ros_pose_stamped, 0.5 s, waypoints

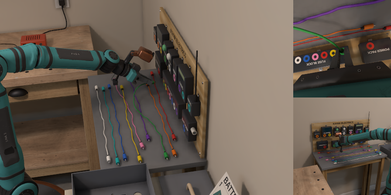R 621 398 77, 79 21 -58, -25 97 0, 13. Camera 698 -1391 1088, -4 85 -52, 100 3 -3
pose: {position: {x: 0.6205, y: 0.3978, z: 0.0772}, orientation: {x: -0.113, y: 0.881, z: 0.059, w: 0.455}}
gripper: {position: 0.0133}

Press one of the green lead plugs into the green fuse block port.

pose: {position: {x: 0.6450, y: 0.4009, z: 0.0719}, orientation: {x: -0.095, y: 0.877, z: 0.051, w: 0.467}}
gripper: {position: 0.0002}
